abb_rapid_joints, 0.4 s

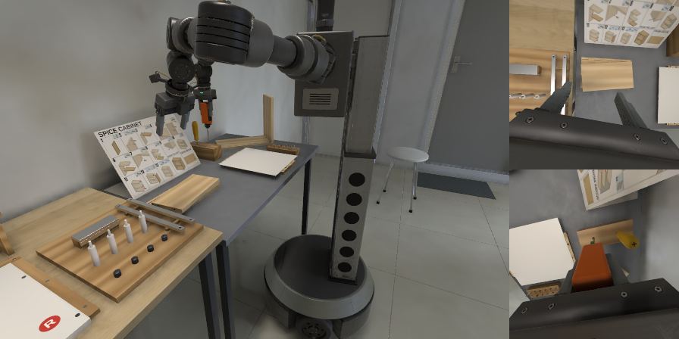R joints 106 11 -120 74 -69 22 -103, 616 -154 986, 0 0 -100, 97 -23 0, 42. L joints 116 68 -107 122 -69 -1 -60, 499 381 1057, 38 -18 -91, -42 -91 0, 80. Torso joints 756. Base. Camera 31 1141 1279, 23 -89 -40, -97 -24 -3
T_ROB_R: MoveAbsJ [106.3,10.8,-119.6,73.9,-68.7,22.2,-103.4], vmax, fine, tool0;
T_ROB_R: g_MoveTo 42.4;
T_ROB_L: MoveAbsJ [115.7,68.1,-107.1,122.4,-68.8,-0.6,-60.1], vmax, fine, tool0;
T_ROB_L: g_MoveTo 79.9;
Set_torso [756.4];
Set_base [0.0,0.0,0.0];

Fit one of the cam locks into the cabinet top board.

T_ROB_R: MoveAbsJ [105.6,10.5,-120.0,73.1,-68.6,22.4,-103.8], vmax, fine, tool0;
T_ROB_R: g_MoveTo 32.5;
T_ROB_L: MoveAbsJ [115.7,68.2,-107.1,122.3,-68.8,-0.6,-60.2], vmax, fine, tool0;
